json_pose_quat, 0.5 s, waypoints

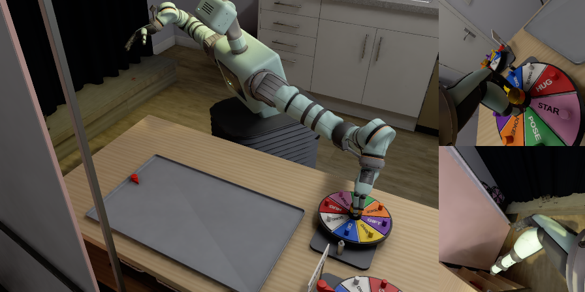R 469 -287 211, 61 68 -42, 58 -74 -34, 81, tips 13 -10 103, 18 89 104, 3 90 105. L 159 778 77, -1 -1 -100, -71 -70 1, 25, tips 12 -14 105, 12 -65 106, 5 -36 62. Base. Camera 824 1358 881, -33 -74 -59, -91 42 -2
{"right": {"position": [0.469, -0.287, 0.211], "rotation": [0.310, -0.821, -0.189, -0.441], "gripper": 0.081, "thumb": [0.013, -0.010, 0.103], "index": [0.018, 0.089, 0.104], "middle": [0.003, 0.090, 0.105]}, "left": {"position": [0.159, 0.778, 0.077], "rotation": [0.005, 0.922, -0.388, -0.003], "gripper": 0.025, "thumb": [0.012, -0.014, 0.105], "index": [0.012, -0.065, 0.106], "middle": [0.005, -0.036, 0.062]}, "base": [0.000, 0.000, 0.000]}

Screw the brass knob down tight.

{"right": {"position": [0.470, -0.287, 0.211]}, "left": {"position": [0.160, 0.777, 0.077], "rotation": [0.004, 0.990, 0.144, -0.002], "gripper": 0.018, "thumb": [0.012, -0.019, 0.105], "index": [0.012, -0.058, 0.106]}}
